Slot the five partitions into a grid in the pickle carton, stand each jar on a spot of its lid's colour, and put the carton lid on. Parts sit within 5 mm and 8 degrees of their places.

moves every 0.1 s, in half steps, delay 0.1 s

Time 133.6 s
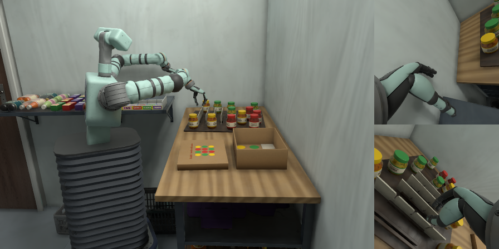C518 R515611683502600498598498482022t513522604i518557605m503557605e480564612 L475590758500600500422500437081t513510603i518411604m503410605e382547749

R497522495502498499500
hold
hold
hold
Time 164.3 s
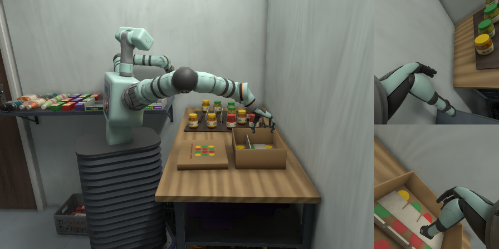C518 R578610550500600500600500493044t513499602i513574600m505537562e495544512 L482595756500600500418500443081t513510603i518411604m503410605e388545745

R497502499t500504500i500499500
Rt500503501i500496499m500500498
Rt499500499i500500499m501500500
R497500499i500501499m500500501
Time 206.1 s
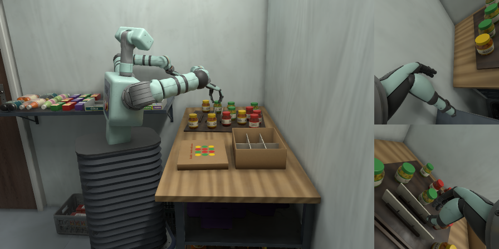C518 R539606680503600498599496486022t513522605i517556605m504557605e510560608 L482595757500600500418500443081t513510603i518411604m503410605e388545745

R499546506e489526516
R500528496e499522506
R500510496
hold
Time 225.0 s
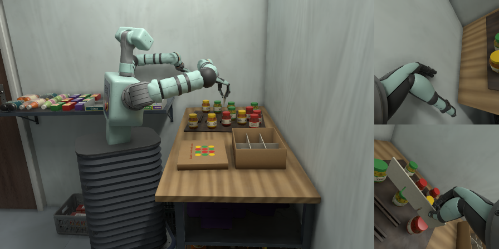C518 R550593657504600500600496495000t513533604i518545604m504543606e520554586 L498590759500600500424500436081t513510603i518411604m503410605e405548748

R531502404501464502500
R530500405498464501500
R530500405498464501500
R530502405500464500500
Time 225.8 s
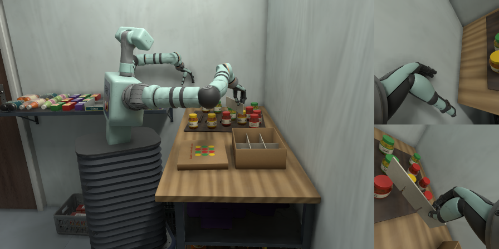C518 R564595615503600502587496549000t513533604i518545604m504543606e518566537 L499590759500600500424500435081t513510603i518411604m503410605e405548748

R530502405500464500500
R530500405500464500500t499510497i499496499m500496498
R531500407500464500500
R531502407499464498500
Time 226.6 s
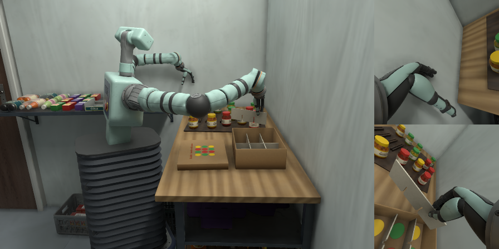C518 R579596574501600504548496588000t513533604i517545605m504543606e506570518 L499590759500600500424500435081t513510603i518411604m503410605e405548748

R521500429497472499500
R515498453497480499500 Lm500498499
R507498477497490499500
hold
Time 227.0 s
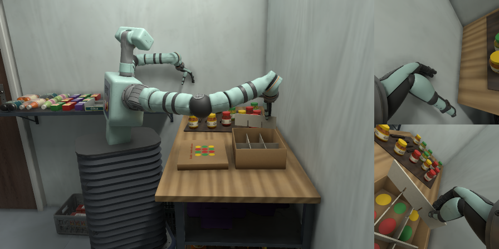C518 R584597560501600504531495595000t513533605i518545605m504543606e509571521 L499590759500600500424500435081t513510603i518411604m503410605e405548748

hold
hold
hold
R497496502
Lm499498500
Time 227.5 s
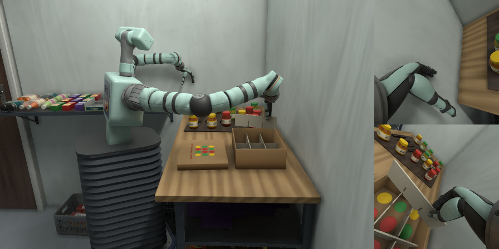C518 R584597560501600503531496595000t513533605i518545605m504543606e510571522 L499590759500600500424500435081t513510603i518411604m504410605e405548748

R497496502
hold
hold
R498506501502490499500
R500514500506482498500
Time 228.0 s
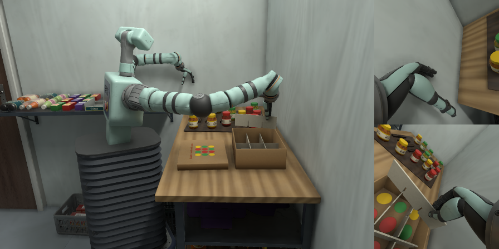C518 R584597560501600503531497595000t513533605i518545605m504543606e510571522 L499590759500600500424500435081t513510603i518411604m503410605e405548748

R501518497507478500500
R499520498506478501500 Lm500499500
R498520501503484501500
R498520504502488499500
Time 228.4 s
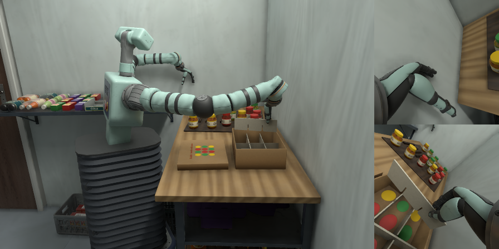C518 R584601560500600508515492598000t513533605i518545605m504543606e513573527 L499590759500600500424500435081t513510603i518411604m503410605e405548748

R498518508499482498500 Lm499499500
R500516512499474498500
R500512512500476500500
R499512510498484501500 Lm499500499
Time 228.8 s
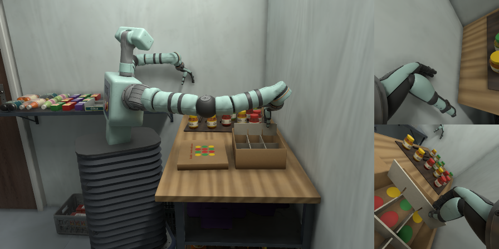C518 R585606561500600509501491600000t513533605i518545605m504543606e516574534 L499590759500600500424500435081t513510603i518411604m503409606e405548748

R497514507498492501500
R494518502
R494520499
R496522500
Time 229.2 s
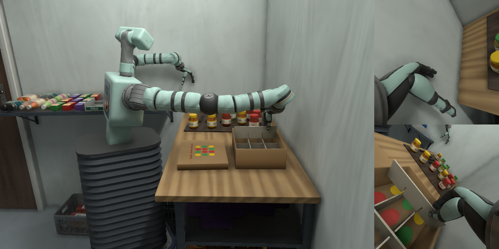C518 R585610563498600508493492599000t513533605i518545605m504543606e519574539 L499590759500600500424500435081t513510603i518411604m503411605e405548748

R496526500
R496530500
R496534500
R496532500
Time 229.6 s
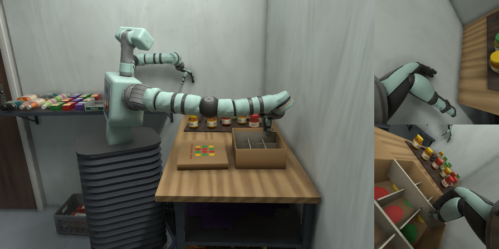C518 R585617563498600508493492599000t513533605i518545605m504543606e518577540 L499590759500600500424500435081t513510603i518411604m503411605e405548748

R496524500 Lm500499500
R496518500
R496508500
hold
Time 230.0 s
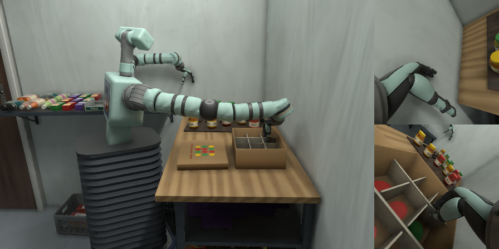C518 R585624563498600508493492599000t513533605i518545605m504543606e518580541 L499590759500600500424500435081t513510603i518411604m504411605e405548748

hold
Lm499499500
hold
R494498499
hold
Rt498509497
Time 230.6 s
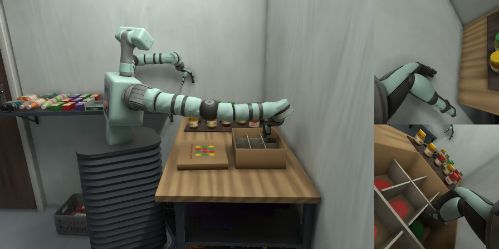C518 R585624562498600508493492599000t513533605i518545605m504543606e518580541 L499590759500600500424500435081t513510603i518411604m504410605e405548748

Lm499499500
hold
Rt499507498i500496499m500498499
Rt500502499i500499499m500499499
Rt500499500i500501500m500501500
Rt500499500i500501500m500501500
Rt500498500i500502500m500502500
Rt500498500i500503500m500503500 Lm499499500
R496492500t500494500i500506500m500507500
R494470502t500491500i500510500m500512500
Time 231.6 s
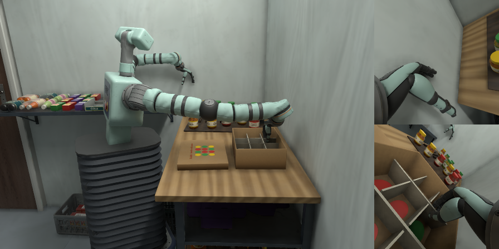C518 R585624562498600508493492599004t513530605i518547605m504545606e518580541 L499590759500600500424500435081t513510603i518411604m503410605e405548748

R494444502i500507500m500510500
R496426500
R496420500t500498500m500502500
R494428502i500501500
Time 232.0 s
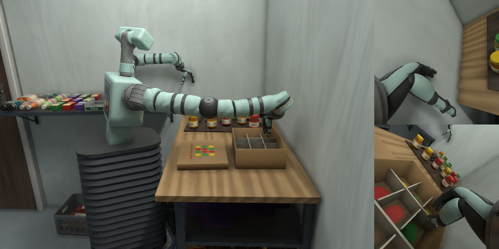C518 R585614562498600508493492599021t513522605i518556605m504556606e518576539 L499590759500600500424500435081t513510603i518411604m503410606e405548748

R494444502
R496468500
R496488500
hold
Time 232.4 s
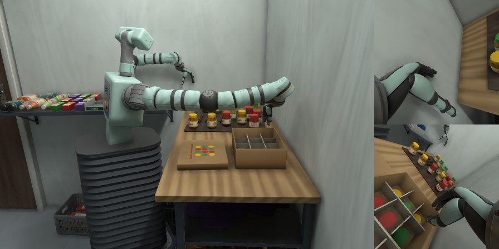C518 R585602562498600508493492599023t513522605i518557605m504557606e519571539 L499590759500600500424500435081t513510603i518411604m503410606e405548748

hold
Rt500499500i500502501m500499499
Rt500493501i499509502m500493495
Rt500481501i498521501m501484481
Rt500473499i496527498m501483469 Lm500500499
Rt500474498i496523497m500489466
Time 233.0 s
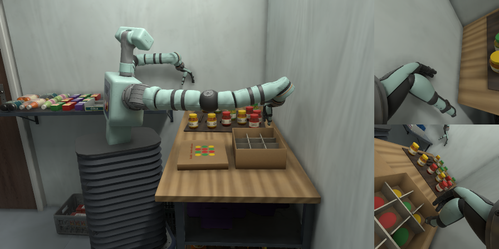C518 R585602562498600508493492599030t512515606i517566607m505549599e519571539 L499590759500600500424500435081t513510603i518411604m503410606e405548748

Ri498514497m500495476
Ri498506498
Rm501499495
Lm499498500
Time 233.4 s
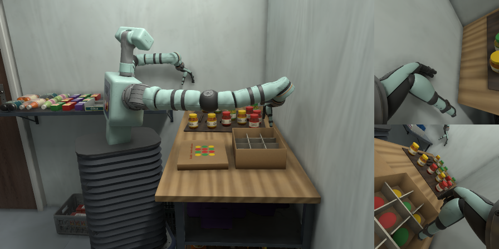C518 R585602562498600508493492599060t512490603i514589604m505537565e519571539 L499590759500600500424500435081t513510603i518411604m504411605e405548748

R494496502t500506501i499493501
R480496517499508498500t500512501i499487502
R461498539499516498500t500510502i500493502
R439500558500524500500t500507501i500493501m500500499
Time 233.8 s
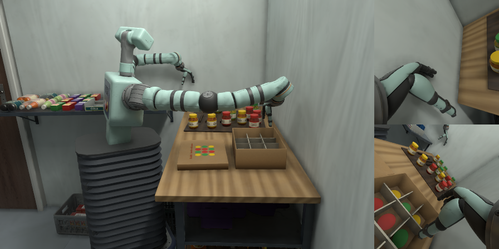C518 R584602564499600507496492600053t513495604i512583605m505537563e517573535 L499590759500600500424500435081t513510603i518411604m503411605e405548748

R425498572499530503500t500502500
R420498579499530503500t500502499i500497499
R421500581501530502500t500502499i500498499
R421500581501532502500t500503500i500498500 Lm500499500
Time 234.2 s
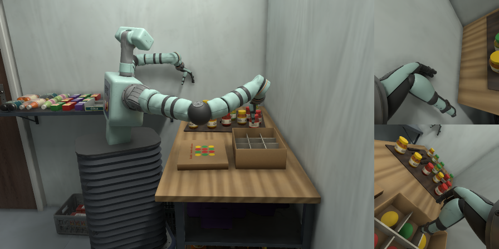C518 R569603579500600505516495599043t513502605i512576606m505537562e507578518 L498590759500600500424500435081t513510603i518411604m503410605e405548748

R421498581500532500500t500503500i500496500
R423498580500532500500t500502500i500499500m500500501
R423498580501532502500t500503500i500497500m500499500
R423498580499530503500t500501500i500501500m500500501e521500522
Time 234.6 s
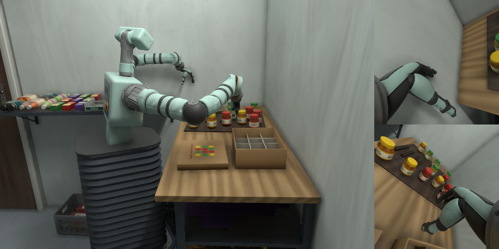C518 R552603596501600504540496592038t513505604i513573605m505537562e503575514 L498590759500600500424500435081t513510603i518411604m504410605e405548748

R422498578499530503500
R423500580500532500500t500499500
R423500580500532500500
R424498577499530503500
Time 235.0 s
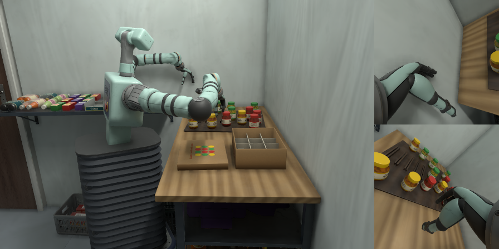C518 R535604614501600503560497580037t513506605i513573605m505537563e510574522 L499590759500600500424500435081t513510603i518411604m504410605e405548748

R424498577499530503500
R425498579498532501500
R424498577498532501500
R425504576499532503500 Lm499499500
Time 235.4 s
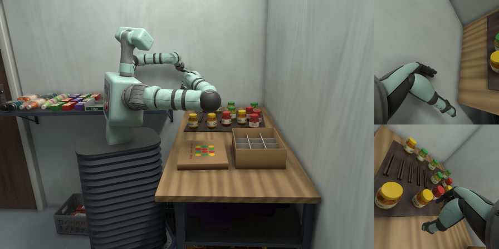C518 R519604631501600501577498563038t513505604i513574605m505537563e521570545 L499590759500600500424500435081t513510603i518411604m504410605e405548748

R429510571499530503500e507464638
R450522551500520500500
R471534525
R488524508
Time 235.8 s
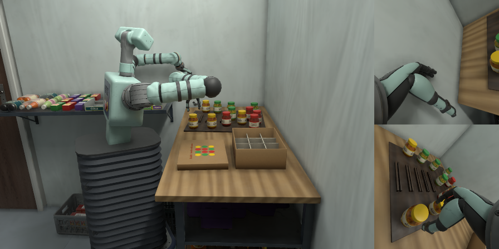C518 R504608646501600499589499546038t513505604i513574605m505537563e523563572 L498590760500600500424500435081t513510603i518411604m504411606e405548748

Lm498498499
hold
hold
hold
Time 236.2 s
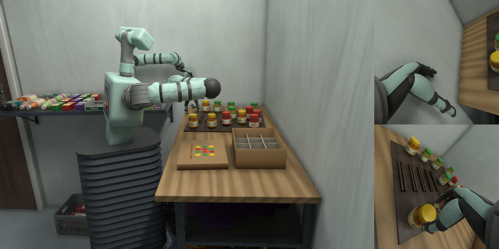C518 R503611648501600500589499546038t513505604i513574605m505537563e523565574 L499590759500600500424500435081t513510603i518411604m504411605e405548748

hold
Lm498497500
R501498497500502500500
hold
Lm498498499
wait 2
R499508498t500505500i500495500
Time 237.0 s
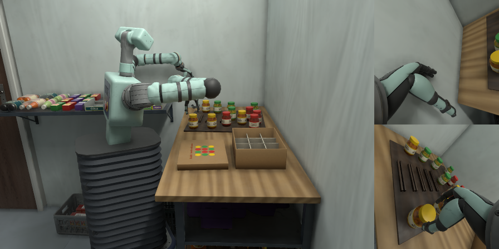C518 R503611647501600500589500545038t513505604i513574605m505537563e523564574 L498590759500600500424500435081t513510603i518411604m504411605e405548748

R499520498501500502500
R497520499i500495500
R498514501t500504500i500495500
R499508498t500504500i500495500
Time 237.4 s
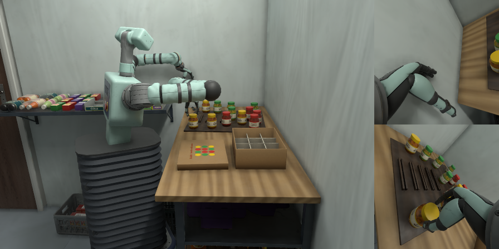C518 R503614648500600500589500545032t513509605i513569605m505537563e523568574 L499590759500600500424500435081t513510603i518411604m503411605e405548748

Rt500504500i500495500
Rt500504500i501500500
Rt499500500i500501500 Lm498497499
Rt500506499i501493499m500500499
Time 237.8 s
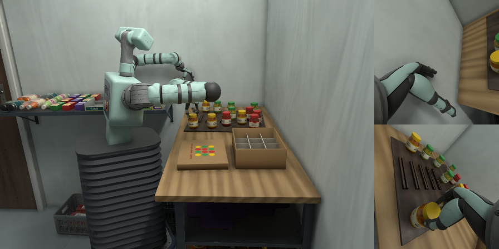C518 R503616648500600500589500545027t513512605i513566605m505537563e523569574 L499590759500600500424500435081t513510603i518411604m503411605e405548748

Rt501513498i501485498m500500497
Rt502519496i502480496
Rm500500497
Rt501521496i502481496m500500497
R499492498t501520496
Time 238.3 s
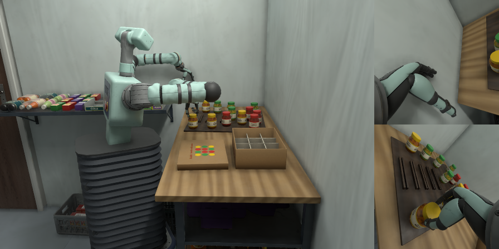C518 R503616648500600500589500545024t513514604i513564605m505537560e523569574 L498590759500600500424500435081t513510603i518411604m503411605e405548748

R499470498m500500497
R499444498
R497420499e496448500
R499406498m500500498
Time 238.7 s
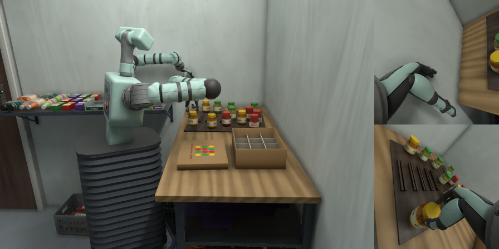C518 R503610647500600500589500545024t513514604i513564605m505537557e523563574 L499590759500600500424500435081t513510603i518411604m503411605e405548748

R508408483500502500500
R518418465500508500500
R536448441500516500500m500500498
R549480421500524500500e496494415
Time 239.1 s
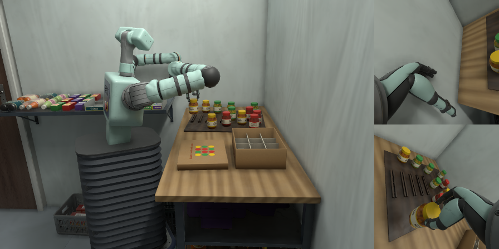C518 R506591644500600500590500543024t513514604i513564605m505537555e521549569 L498590759500600500424500436081t513510603i518411604m503411605e405548748

R553496412500528500500e492506413
R555500411498528501500e486508412 Lm498496500
R555500411497528499500
R553500412499528498500
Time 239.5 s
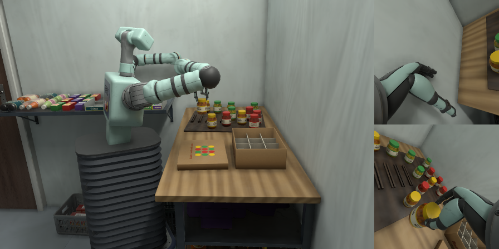C518 R517589626499600501597501525024t513514604i513564605m505537553e519549549 L499590759500600500424500435081t513510603i518411604m503410605e405548748

R553502412499528498500 Lm499497499
R555500411497528499500
R555498411498528501500 Lm499498499
R553500412500528500500
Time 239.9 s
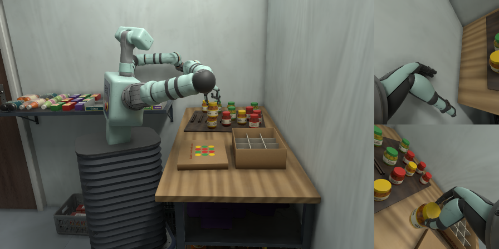C518 R530590606500600500600500503024t512514604i513564605m505537553e512549530 L499590759500600500424500435081t513510603i518411604m503410606e405548748

R554500413499528498500
R554498413499526498500 Lm499498499
R553498412499528498500
R553498412497528499500 Lm500498499
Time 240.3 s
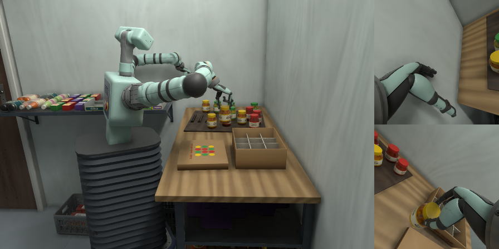C518 R543591587499600501598501483024t512514604i513564605m505537553e503550517 L499590759500600500424500435081t513510603i518411604m503410606e405548748

R554500413497528499500
R552500415499528498500
R551498413499526498500
R554498413499526498500
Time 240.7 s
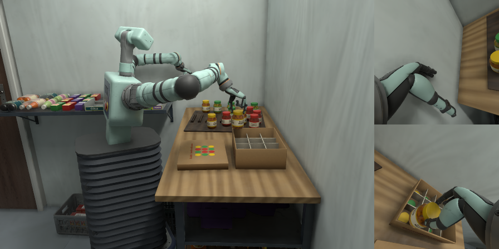C518 R555592567499600500592501462024t512514604i513564605m505537553e496550510 L499590759500600500424500435081t513510603i518411604m503410605e405548748

R554500413500528500500
R554500413500528500500
R552498415499528498500
R552498415499528498500
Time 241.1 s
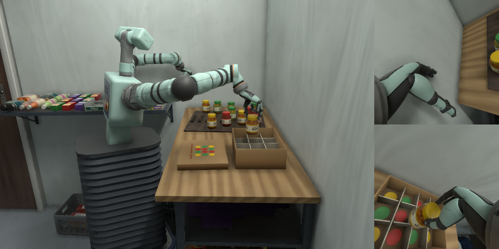C518 R568592548499600501582501443024t512514604i513564605m505537553e494551508 L499590759500600500424500435081t513510603i518411604m504410605e405548748

R553498416499526498500
R551498420499526498500
R540498436499522498500
R527498457499514498500
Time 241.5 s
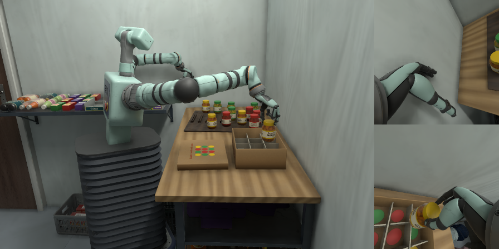C518 R580593529499600501569501428024t512514604i513564605m505537553e497553510 L499590759500600500424500435081t513510603i518411604m504410605e405548748

R513498480
R502496496499502498500 Lm499499500
hold
hold
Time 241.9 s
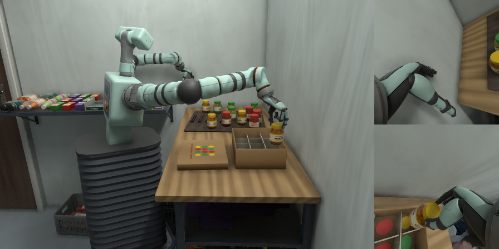C518 R584593522499600501564501423024t512514604i513564605m505537553e499554512 L499590759500600500424500435081t513510603i518411604m503410605e405548748

Rt503520496m500501499
Lm499500500
R496494505
hold
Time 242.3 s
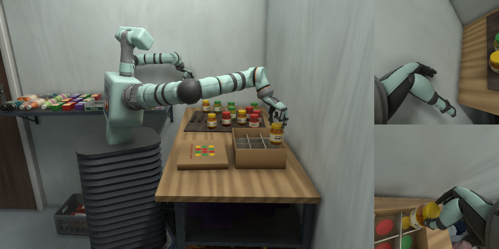C518 R584593522500600501564501423025t513514604i513564605m505538552e499554512 L499590759500600500424500435081t513510603i518411604m503410605e405548748

R496494505
hold
hold
R496514498
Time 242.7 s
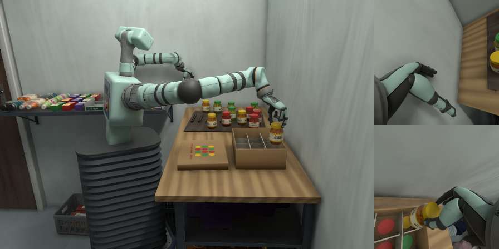C518 R584593523500600501564501423025t514514605i513564605m505538552e499554512 L499590759500600500424500435081t513510603i518411604m503410605e405548748

R498536497 Lm500501500
R498546497
R497552499
R496554500
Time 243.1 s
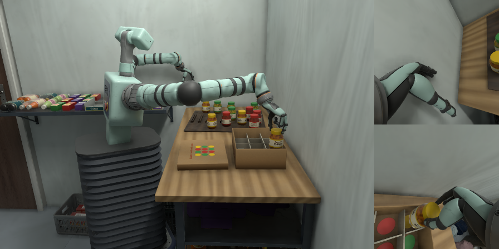C518 R584600523500600501564501423025t514514605i513564605m505538552e499556511 L499590759500600500424500435081t513510603i518411604m503411605e405548748

R496552500
R497544499t500520496
R497534499 Lm500499500
R497516499
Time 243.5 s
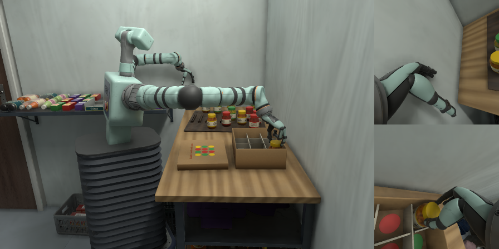C518 R584613523500600501564501423025t514514605i513564605m505538552e499560511 L499590759500600500424500435081t513510603i518411604m503411605e405548748

hold
hold
hold
hold
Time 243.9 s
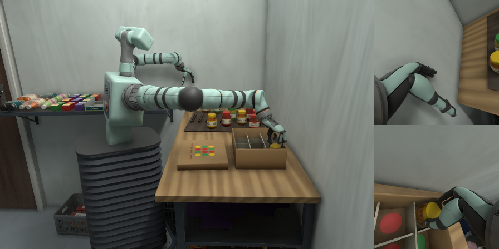C518 R584616523500600501564501423025t513514604i513564605m505538552e500561511 L499590759500600500424500435081t513510603i518411604m504410605e405548748

hold
R497494499
hold
hold
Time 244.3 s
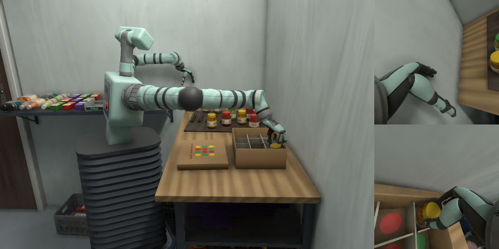C518 R584616523500600501564501423025t513514604i513564605m505538552e499561511 L499590759500600500424500435081t513510603i518411604m504410605e405548748

R498500501t501515497i501485497 L510506482500506500500
R497504502t500505499i500495499 L525518461500510500500
R497502502t500499500i500501500 L536526444500514500500
R498498501t500499500i500501500 L544532432500518500500
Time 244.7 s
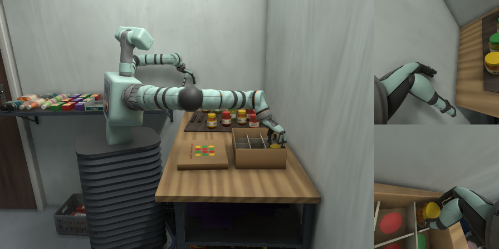C518 R584616523500600501564501423025t513513604i513564605m505538552e500561511 L501592755500600500421500438081t513510603i518411604m504410605e408549749

Rt500498500i500502500 L548534427500520500500
R497494499t500498500i500502500 L546532430500518500500
R497478499t500495500i500506500m500500502 L534524445499514498500
R497462499t500493500i500507500m500499505 L523516462499510498500
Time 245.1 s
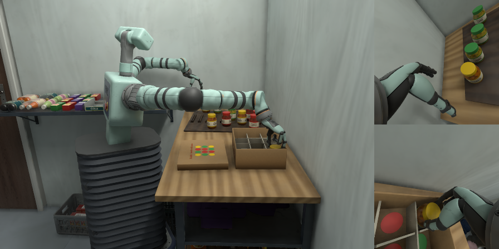C518 R584617523500600501564501423029t512511604i513566605m505538552e500561511 L512600740499600500414500450081t513510603i518411604m504410605e420552748

R497446502t500495500 L511506481
R497440502m500500505 L501500494500502500500
R497448499m500500505
R497462499m500500505
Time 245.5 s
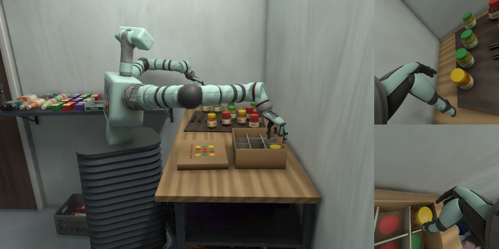C518 R584607523500600501564501423038t512505605i513573605m505537557e499558511 L516602735500600500411500454081t513510603i518411604m504410605e424554748

R498478501
hold
hold
hold
